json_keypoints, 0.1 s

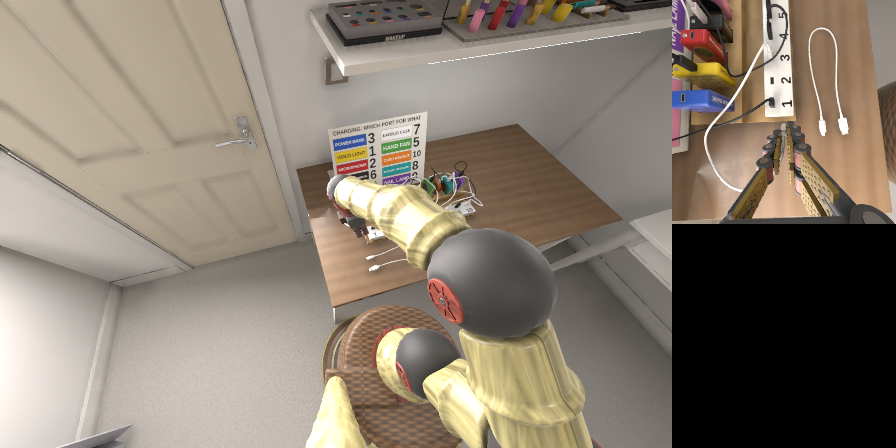R 446 100 84, 8 -28 -96, -96 -28 0, 6. Base. Camera 42 193 816, 51 0 -86, 1 -100 0
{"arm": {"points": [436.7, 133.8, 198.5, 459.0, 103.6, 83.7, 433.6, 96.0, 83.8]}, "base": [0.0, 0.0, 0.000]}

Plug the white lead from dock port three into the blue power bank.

{"arm": {"points": [437.3, 133.6, 222.5, 456.6, 102.6, 107.7, 437.4, 96.9, 107.8]}}
